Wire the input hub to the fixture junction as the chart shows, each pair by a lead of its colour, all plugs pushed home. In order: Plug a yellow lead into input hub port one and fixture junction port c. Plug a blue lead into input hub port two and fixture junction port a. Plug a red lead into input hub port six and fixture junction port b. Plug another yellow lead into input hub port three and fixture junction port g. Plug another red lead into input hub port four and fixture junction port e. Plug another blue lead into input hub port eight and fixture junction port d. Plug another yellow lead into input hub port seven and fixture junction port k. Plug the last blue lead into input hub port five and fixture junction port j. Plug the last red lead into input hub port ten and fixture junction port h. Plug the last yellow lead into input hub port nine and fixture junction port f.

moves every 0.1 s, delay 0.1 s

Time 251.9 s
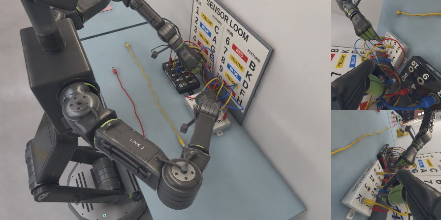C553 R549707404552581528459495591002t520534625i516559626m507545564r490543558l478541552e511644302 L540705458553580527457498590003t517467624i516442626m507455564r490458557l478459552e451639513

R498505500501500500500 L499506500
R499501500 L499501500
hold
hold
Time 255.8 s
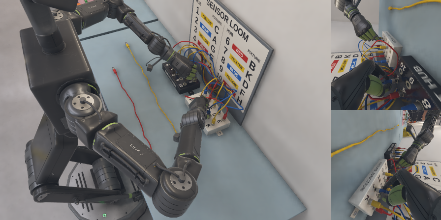C553 R547712404568567529459503591002t519535625i517558626m507545563r490543556l478542551e509650300 L538710457569566528458505591002t515466624i517442626m507455563r490457556l478458551e443660517

R500503500498500501500 L499503502499500501500
R501504500497500501500 L500504502498500502500
R501505500 L500505503
R501506499 L500506503
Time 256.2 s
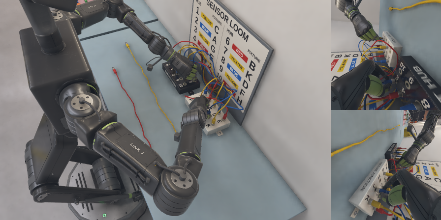C553 R548712404568568527458505591002t519535625i517558626m507545563r490543556l478542551e510650301 L538711458568568527458506591002t515466624i517442626m507455563r490457556l478458551e443660517

hold
R500505499499501501500 Lt505486496
hold
hold
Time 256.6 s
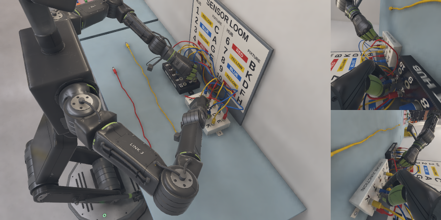C553 R548713404568568527459505591002t519535625i517558626m507545563r490543556l478542551e510650301 L538711458569568527458506591002t515466624i517443626m507455563r490457556l478458551e443660517

Rt502518494i502482493 L498505502t505482494i502518493
R500506498t504527488i505473487 L498506502t506473489i504526488m500500501r500501500
R501509498t504530486i506471485 L499509502t507470486i506529485
R502511497499500500500t504531486i506470485 L499512503t507470486
